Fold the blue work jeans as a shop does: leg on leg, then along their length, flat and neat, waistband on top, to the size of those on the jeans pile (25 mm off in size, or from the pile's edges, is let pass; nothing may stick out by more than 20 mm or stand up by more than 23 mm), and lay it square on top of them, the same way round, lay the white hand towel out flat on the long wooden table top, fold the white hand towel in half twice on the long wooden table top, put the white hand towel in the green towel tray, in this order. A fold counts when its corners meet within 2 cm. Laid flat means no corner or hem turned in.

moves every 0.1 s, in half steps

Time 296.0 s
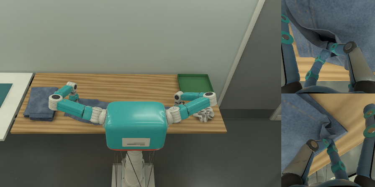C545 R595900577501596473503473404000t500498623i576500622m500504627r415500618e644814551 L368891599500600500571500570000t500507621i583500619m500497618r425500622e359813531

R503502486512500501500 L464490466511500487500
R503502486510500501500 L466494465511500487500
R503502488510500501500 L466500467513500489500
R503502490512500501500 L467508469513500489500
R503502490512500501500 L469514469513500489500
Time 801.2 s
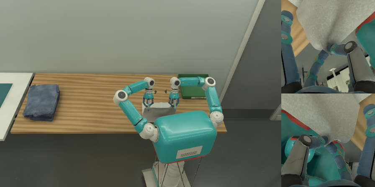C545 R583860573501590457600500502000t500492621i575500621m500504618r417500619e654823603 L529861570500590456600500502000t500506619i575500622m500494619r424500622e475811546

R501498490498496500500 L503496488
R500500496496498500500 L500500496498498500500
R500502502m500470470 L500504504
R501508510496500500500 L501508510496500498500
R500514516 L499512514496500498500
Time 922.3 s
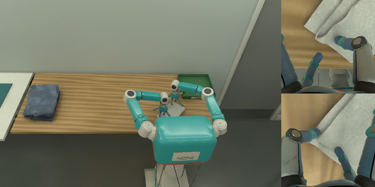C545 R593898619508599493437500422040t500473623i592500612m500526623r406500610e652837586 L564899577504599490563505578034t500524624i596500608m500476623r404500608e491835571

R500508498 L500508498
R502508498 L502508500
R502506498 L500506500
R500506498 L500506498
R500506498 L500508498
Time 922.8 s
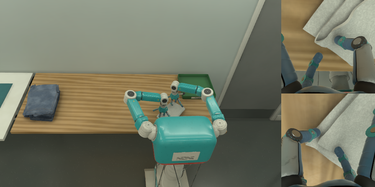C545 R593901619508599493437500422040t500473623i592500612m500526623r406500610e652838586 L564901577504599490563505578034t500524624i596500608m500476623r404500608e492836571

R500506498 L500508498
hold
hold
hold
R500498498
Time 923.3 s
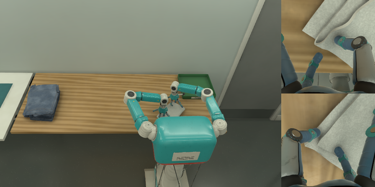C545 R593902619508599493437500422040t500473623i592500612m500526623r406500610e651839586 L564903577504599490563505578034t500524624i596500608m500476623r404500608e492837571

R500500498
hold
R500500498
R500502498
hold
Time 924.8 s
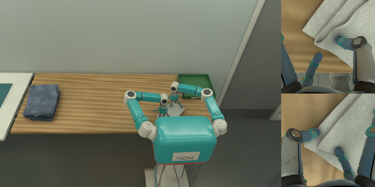C545 R593903619508599493437500422040t500473623i592500612m500526623r406500610e651839586 L564902577504599490563505578034t500524624i596500608m500476623r404500608e492837571

hold
hold
L500500498
hold
L500500498
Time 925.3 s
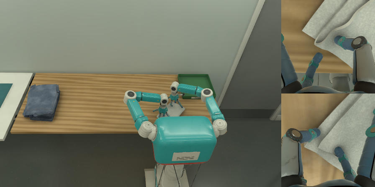C545 R593903619508599493437500422040t500473623i592500612m500527623r406500610e651839586 L564903577504599490563505578034t500524624i596500608m500476623r404500608e492837571

Rm500501500 L500500498
L500502500
L500502500
L502502498t500500499
hold
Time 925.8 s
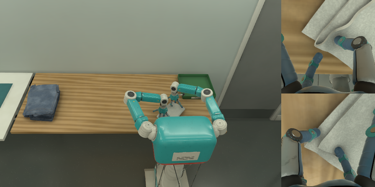C545 R593903619508599493437500422040t500473623i592500612m500527623r406500610e651839586 L564904577504599490563505578033t500523623i596500608m500476623r404500608e492838571

L500502498
hold
hold
L500496498
Lt500501501
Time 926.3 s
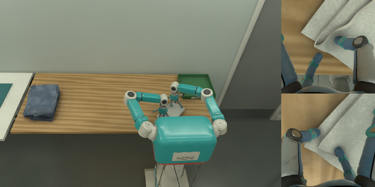C545 R593903619508599493437500422040t500473623i592500612m500527623r406500610e651839586 L564904577505599490563505578034t500524623i596500608m500476623r404500608e492838571

Rm500501501
hold
hold
hold
R498498496t500501500m500498499r498500498 L502498500t500498499m500503499
R497498494t500504499i503500498m500492498r499500499 L502498502t500494498i497500503m500508497r502500502
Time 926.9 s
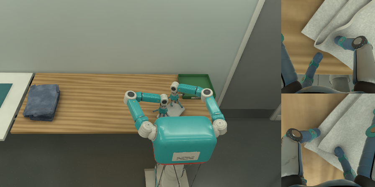C545 R593903619508599493437500422038t500474623i592500612m500525623r406500610e651839586 L564904577504599490563505578032t500523623i596500608m500477623r404500608e492838571

R495498494t500507498i499500501m500489496r503500502 L502498504t500499500i500500501m500501500r500500501
R497496494i496500503r505500504 L504498502t500497499i498500502m500504499r502500502
R497496494t500505499i494500505m500493498r505500504 L504498502t500499501i501500499m500500502r499500500
R497498494i494500504m500495499r504500503 L502498502t500500501i501500499m500501500
R495498494t500503499i495500504 L502498502t500497499i499500500m500506498r501500500
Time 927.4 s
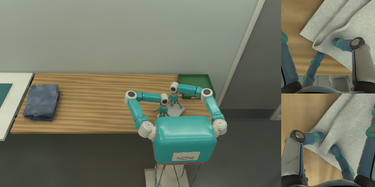C545 R592903618508599493437500422021t500481621i588500615m500515620r413500616e651839586 L565904578504599490563505578025t500519622i595500610m500481623r405500610e493838572

R495498494i496500503m500496499r502500501 L502498502t500497501i501500499m500504501r499500499
Rt500503500i496500503 L504498504
Rt500502500i498500501 Lt500498501m500502501
Rt500502500i500500499m500498500r503500502 L502498500t500499500m500503499
Rt500502499i501500499m500498500r505500503 Lt500495498i501500499m500509496r503500503
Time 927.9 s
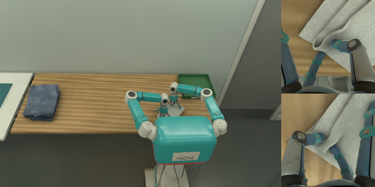C545 R592903617508599493437500422015t500484621i581500620m500512619r416500618e651839586 L566904579504599490563505578016t500515623i594500611m500485623r404500609e493838572

Rm500498500r504500502 Lt500494497i497500503m500511495r505500504
Rt500502500m500498500r502500501 Li494500504r505500504
Rr502500501 Li494500505r505500504
Rt500502500m500498500r502500501 Lt500498499i495500504r505500504
Rt500503499m500497499 Li494500504r505500504
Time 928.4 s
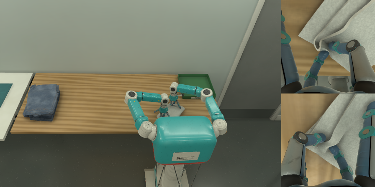C545 R592903617508599493437500422013t500485621i581500620m500511620r420500620e651839586 L566904579504599490563505578004t500510620i588500615m500493620r410500614e493838572

Rr502500501 Li496500503r506500504
Rt500503499m500496499 L500500498r505500503
Li498500501
Rr501500500 Lt500498500i501500500r504500502
Lr504500502
Rt500500501i505500497m500501501 Li501500499m500502499r504500502
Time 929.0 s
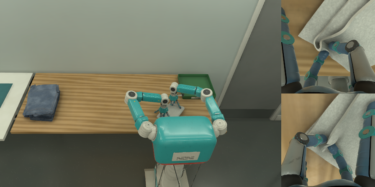C545 R592903617508599493437500422007t500488620i581500620m500508619r423500621e651839586 L566904579504599490563505578003t500510621i585500618m500493620r419500619e493838572

Rt500499501i507500495m500502501r497500498 Lt500499500i501500499m500501500
R500496498t500498501i508500494m500504502r493500496 Lt500501500i504500497m500499501r499500499
R500494498i508500494r491500495 L500494500t500501501i507500495m500498501r496500498
R500492498t500499501i508500494m500503502r491500495 L500492500t500501501i508500494m500498501r493500496
R500490498t500499501i508500494m500503502r493500496 L498488500t500502501i508500494m500498501r493500496
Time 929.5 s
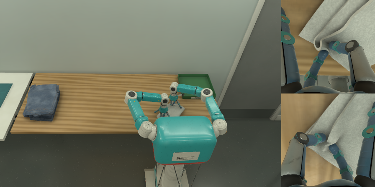C545 R592902617508599493437500422012t500485622i587500616m500511621r413500616e651839586 L566904579504599490563505578006t500511622i586500617m500491621r416500617e493838572

R500490500r494500496 L498486500i507500494m500498501r493500496
R498488500i506500495r496500497 L496486500i507500495r494500496
R498490502r497500497 L496488500i506500495m500499501r496500497
R496492502 L494492503r497500497
R496494502r498500498 L494494505i504500496
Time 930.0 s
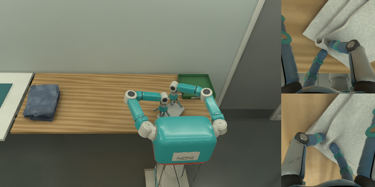C545 R591901618508599493437500422015t500485623i591500613m500513622r408500612e650838586 L564901580504599490563505578010t500512622i590500613m500489622r409500613e492836571

R496494504 L492496505t500501501m500497501r495500495
R497496506t500498501i503500497m500504501r497500498 L490496505r495500496
R498496504r497500498
Ri502500498r497500498
L500498500
hold
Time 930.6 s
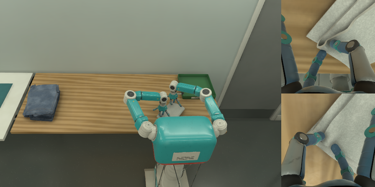C545 R591900620508599493437500422020t500483623i590500614m500516623r404500608e648838586 L563901581504599490563505578013t500513623i591500613m500486623r403500608e491836571

hold
Ri504500497 Lt500501500
Rt500494500m500506500 L502496496t500507500m500493500
R502496496 L501496494
R503496494i503500497 L501494492
R503496494i503500497 L503494490
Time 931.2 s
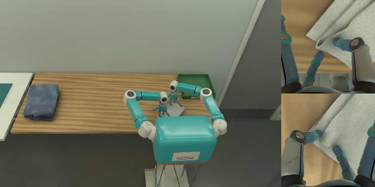C545 R591900619508599493437500422030t500478624i593500611m500521623r403500608e649838586 L563901580504599490563505578024t500519623i591500613m500481623r403500608e491836571

R503496494i503500497 L503496488
R503498494 L503496488
L503496490
R502500498
L502500496498500498500
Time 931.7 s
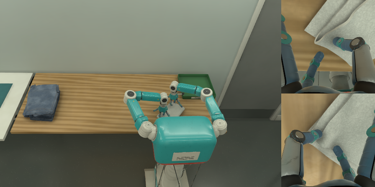C545 R592900618508599493437500422032t500477624i593500611m500523623r403500608e650838586 L564900578504599490563505578027t500520623i591500613m500479623r403500608e491836571

R500502498 L500504496
R500506498 L500506498500500500500
R500508498 L500508498
R502506498 L500508498
R500504498 L500508498
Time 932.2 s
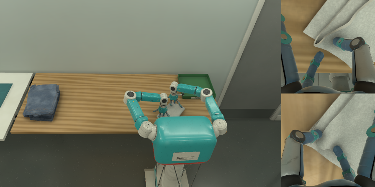C545 R592902618508599493437500422032t500477623i593500611m500522623r403500608e650839586 L564903578505599489563505578027t500520623i591500613m500479623r403500608e491837571

L500506498
R500500500
L500500498
hold
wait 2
R500498496t500503499m500497499 L502498500t500498499i506500495m500504499r501500501
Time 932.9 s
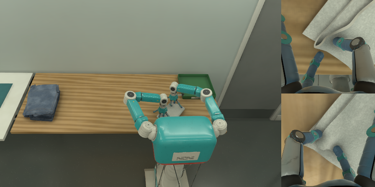C545 R592903618508599493437500422032t500477623i593500611m500522623r403500608e650839586 L564904578505599489563505578027t500520623i591500613m500479623r403500608e491838571

R497498494t500506498i502500499m500492497r502500502 L504498502t500494498i504500497m500509497r504500503
R497498494t500508497i498500502m500489496r505500504 L504498502t500499500i505500496m500501500r501500500
R497498494i495500504r507500505 L502498502t500497499i502500498m500504498r501500501
R497496494t500504499r505500504 L502498502t500495498i498500502m500507497r503500503
R497496494i494500504m500496499r505500504 L504498502i494500504r505500504
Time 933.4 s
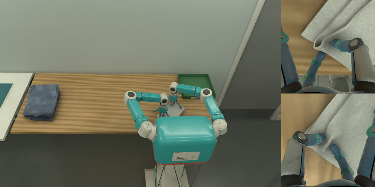C545 R591903617508599493437500422014t500485621i590500614m500513620r410500613e650839586 L565904579505599489563505578016t500515621i594500611m500486621r405500610e492838571

R497498494t500502499i495500503r506500504 L504498502i494500505r505500504
R495498494t500502499i495500503m500497499 L502498502t500497499i495500504m500503499r505500504
Rt500502500i494500503r506500504 Li494500504r506500504
Ri494500503r506500503 L500498500i496500503m500503499
Rt500502500i494500503r506500503 Lr505500503
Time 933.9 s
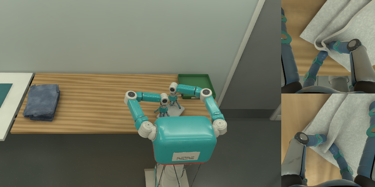C545 R590903617508599493437500422009t500487620i582500618m500510619r416500618e649839586 L565904579505599489563505578008t500512620i586500617m500490620r413500616e493838572

Ri494500503m500498500 Li497500502r505500503
Rr504500502 Lt500498500i499500500r506500503
Rt500502500r504500502
Rm500498500 Li499500500m500503499r504500502
Rt500502499 Li496500502r504500502
Rt500503499m500497499 Lt500498499i495500503m500504499
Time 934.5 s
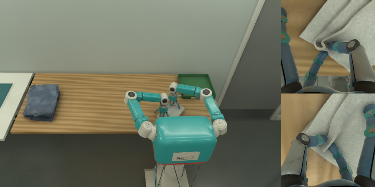C545 R590903617508599493437500422006t500489621i576500622m500508620r425500622e649839586 L565904579505599489563505578007t500511621i582500619m500491620r422500621e493838572

Li495500503
hold
Rm500497499 Lt500497499
Rt500503499 Lm500504498
R500496498 L500496498
R500494500 L500494498
R500490500m500496499 L500490500
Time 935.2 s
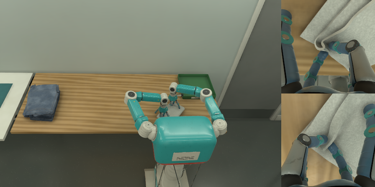C545 R590903617508599493437500422005t500490621i576500622m500508620r425500622e649839586 L565904579505599489563505578005t500510621i577500622m500491620r424500622e493838572

R500488500 L498486500
R500488502t500503498 L496486500
R498488502t500504498m500496498 L496488500m500503499
R498490502 L496490502
R498494504 L494492505
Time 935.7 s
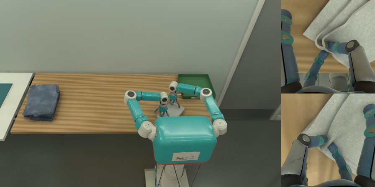C545 R590900618508599493437500422004t500490621i576500622m500507620r425500622e649838586 L564901580505599489563505578003t500510621i577500622m500493620r424500622e492837571

R497496506 L493494507t500497499
R497496508 L491496507
R497494508 L491496507m500503499
R497496510 L491496507
R497496508 L491496507
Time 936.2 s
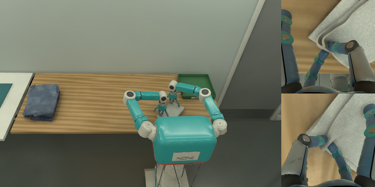C545 R589900620508599493437500422004t500490621i576500622m500507620r425500622e646838586 L562901582505599489563505578003t500510621i577500622m500493620r424500622e490837570

R499496506 L492498505m500504498
R498496504 L494498505
R500498502
hold
hold
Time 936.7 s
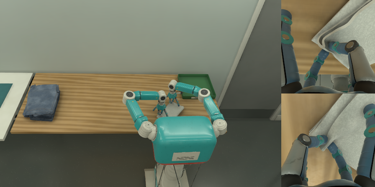C545 R589900621508599493437500422004t500490621i576500622m500507620r425500622e645839585 L561901584505599489563505578003t500510621i577500622m500493620r424500622e489837570

R500496500
hold
Lt500496498
hold
R500498498 L500498498
R500500498 L500500498
R500502500 L498502500
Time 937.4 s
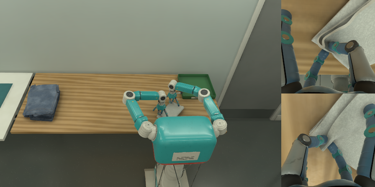C545 R589900622508599493437500422004t500490621i576500622m500507620r425500622e645839585 L561901584505599489563505578003t500510621i577500622m500493620r424500622e489837570

R500504500 L498504500
R500506500 L498506500
R500506500 L498508498
R502506500 L498506498
R502504498 L498504498
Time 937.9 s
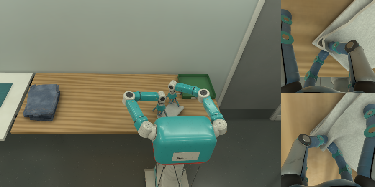C545 R589903622508599493437500422004t500490621i576500622m500507620r425500622e644840585 L560903584505599489563505578003t500510621i577500622m500493620r424500622e489838570

R500502498 L498502500
R500500500r499500500 L498502498i501500499
R502498502t500501500i506500497m500499500r494500497 L498500496t500499500i506500497m500501500r494500497
R504498504t500495501i514500492m500507502r486500492 L497498494t500505501i514500491m500493502r486500492
R504498504t500492502i515500491m500511503r485500491 L495498492t500508502i513500491m500489503r485500491
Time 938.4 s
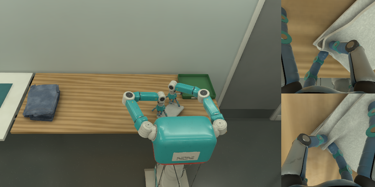C545 R589903623508599493437500422009t500488622i584500617m500510621r416500618e644841585 L559904584505599489563505578009t500512622i586500617m500490621r416500618e489838570

R504498504i511500493 L495498492i510500493r489500493
R504496504t500492501i510500493m500513502r491500493 L495498492t500510501i509500493m500490501r491500493
R504496504m500512501 L497498492t500509501r494500495
Rm500511501 Lt500509500m500496500
Rm500508501r498500498 Li501500499r498500498
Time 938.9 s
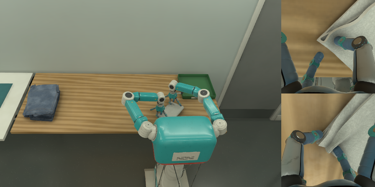C545 R590903624508599493437500422032t500478623i595500610m500524623r405500610e645841585 L559904582505599489563505578031t500524623i596500609m500479623r405500609e487838569

R500498498i502500498
Rr499500499 Lt500502501
Rm500502501r498500498 Lt500501501r498500498
Rm500501501 Lt500500501
Rm500500501 Lt500499501
Rm500500501
Rm500499501 Lt500499501
L498496498
Rm500499501 L498494498t500499500
Rm500499500 L496492498t500498500
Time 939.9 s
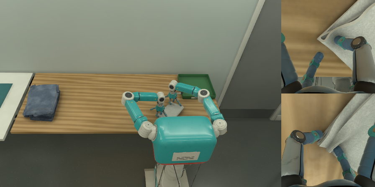C545 R590903624508599493437500422032t500478623i595500610m500524624r406500610e645841585 L558903582505599489563505578031t500523624i596500608m500479623r406500610e487838569

Rm500498500 L494492499
L492494497
L491496495
L491498491t500499499
Rm500499500 L491498489
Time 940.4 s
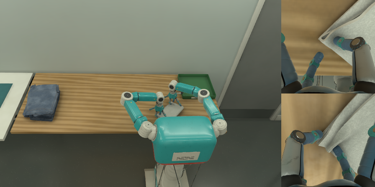C545 R590903624508599493437500422031t500478623i595500610m500522624r406500610e645841585 L556903581505599489563505578029t500521623i596500608m500479623r405500610e485838568

Rm500499499 L491498489
L491498487
L493498487
L493498487
L493500489
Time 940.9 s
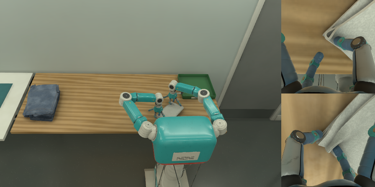C545 R590903624508599493437500422030t500478623i595500610m500522623r406500610e645841585 L554903578505599489563505578030t500522623i596500608m500479623r405500610e482837566

L493502489
L493502491
L493502493
hold
L500498496
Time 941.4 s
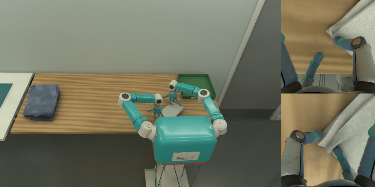C545 R590903624508599493437500422030t500478623i595500610m500522623r406500610e645841585 L552904577505599489563505578030t500522623i596500608m500479623r405500610e481838565

L500498496
L500498498
hold
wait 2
R500494498
R500490496
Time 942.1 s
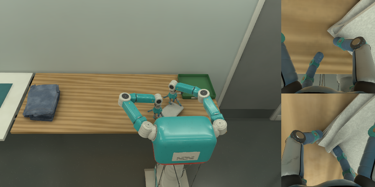C545 R590903624508599493437500422030t500478623i595500610m500522623r406500610e645841585 L552904577505599489563505578029t500521623i596500608m500479623r405500610e481838565

R498488496
R498488496 Lt500501500
R498488496
R500488496
hold
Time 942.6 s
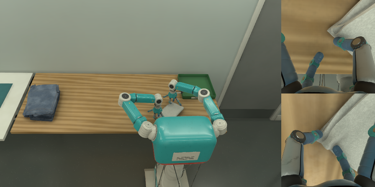C545 R590900623508599493437500422030t500478623i595500610m500521623r406500610e645839585 L552904577505599489563505578029t500521623i596500608m500479623r405500610e481838565

hold
R500496500
hold
hold
R500496498 L500496498t500501501
R500494498
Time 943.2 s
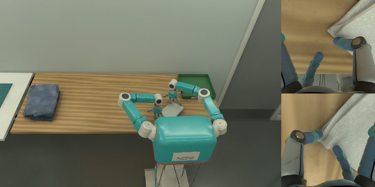C545 R590900623508599493437500422030t500478623i595500610m500521623r406500610e645839585 L552904577505599489563505578029t500522623i596500608m500479623r405500610e481838565

R500492500 L500492498
R500490502 L500490500
R500488502 L500490500
R502490504 L500490500
R503494506 L502490498t500499499
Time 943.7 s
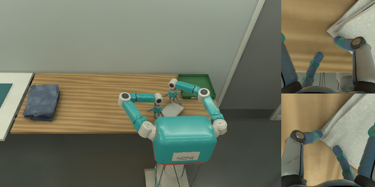C545 R590898624508599493437500422030t500478623i595500610m500521623r406500610e644838585 L552902577505599489563505578030t500522624i596500608m500479623r405500610e481837565

R505496508 L502492500
R507496507
R507498509 L502496502
R507498509 L504498504
R507498507 L505498506
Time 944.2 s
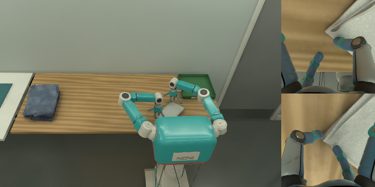C545 R591898627508599493437500422030t500478623i595500610m500521623r406500610e644839585 L553901578505599489563505578029t500521623i596500608m500479623r405500610e481836566

R504498504 L503498506
R502500500 L502498504
R500504498 L502500502
R500508498 L502504500
R500510498 L502506500
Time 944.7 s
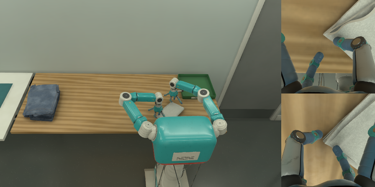C545 R592899628508599493437500422030t500478623i595500610m500521623r406500610e644839585 L554902579505599489563505578029t500521623i596500608m500479623r405500610e482837566

R498508496 L500506498
R498506496 L500504498
R497506494 L500504498
R500506496
R500504496 L500502498
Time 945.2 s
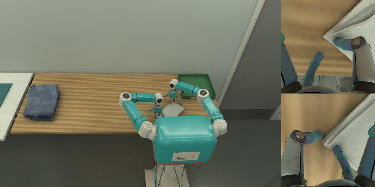C545 R591902627508599493437500422030t500478623i595500610m500521623r406500610e643841585 L554904579505599489563505578029t500521623i596500608m500479623r405500610e482838566

hold
R498500496m500501501 L500500498t500501501
hold
R500498498
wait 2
Rm500502501
hold
Rm500502500
Rm500502500 Lt500501500
hold
L502500498
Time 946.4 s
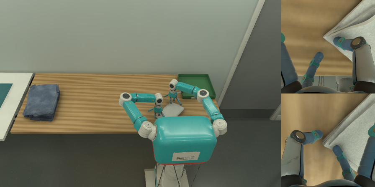C545 R591903627508599493437500422030t500478623i595500610m500521623r405500610e643841585 L554904579505599489563505578029t500522623i596500608m500479623r405500610e482838566

hold
R502498500 L500500498
R502498502
R502498504
R502498504
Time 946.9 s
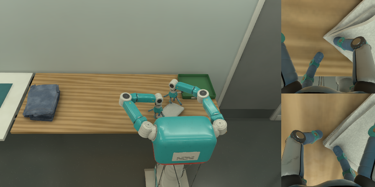C545 R591903627508599493437500422031t500478623i595500610m500523623r405500610e643841585 L554904579505599489563505578029t500522623i596500608m500479623r405500610e482839566

R503498506
R503498506
R500498504
R500496504m500499500
R502496504
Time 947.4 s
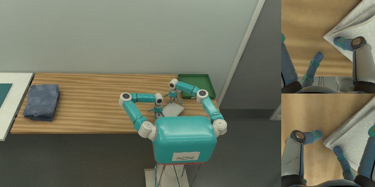C545 R592903629508599493437500422032t500478623i595500610m500523623r405500610e642842585 L554904579505599489563505578029t500522623i596500608m500479623r405500610e482839566

R502498504
Rm500498500
R500498500 Lt500501501
hold
hold
R500492498m500498499 L500494500
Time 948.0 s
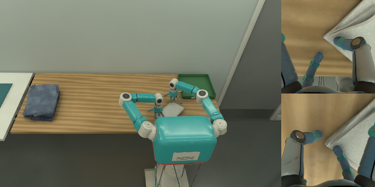C545 R592903630508599493437500422031t500478623i595500610m500522624r405500610e642842585 L554904579505599489563505578030t500522623i596500608m500479623r405500610e482839566

R500488498 L500488498
R500480498 L502480498t500501500
R498472496 L502474498
R498466496m500501500 L500468498
R500464496 L500464498t500499499
